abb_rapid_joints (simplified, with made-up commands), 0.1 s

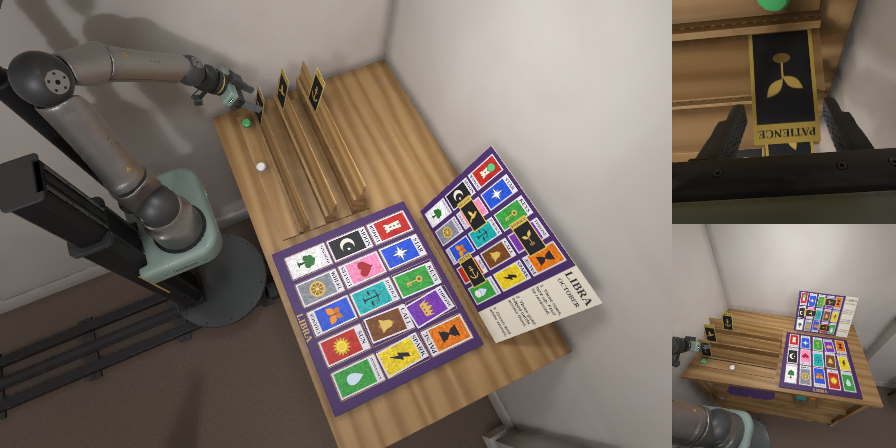R joints 57 -15 100 132 -38 22 82, 399 256 914, 63 -2 -77, 3 100 0, 72. Torso joints 391. Camera 301 -595 1860, 16 35 -92, 91 -41 0
MoveAbsJ [56.6,-15.3,99.6,132.2,-38.3,22.2,81.7], v10, fine, tool0;
g_MoveTo 71.7;
Set_torso [390.9];

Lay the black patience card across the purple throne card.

MoveAbsJ [59.8,-16.4,102.2,132.2,-37.6,20.7,81.2], v150, fine, tool0;
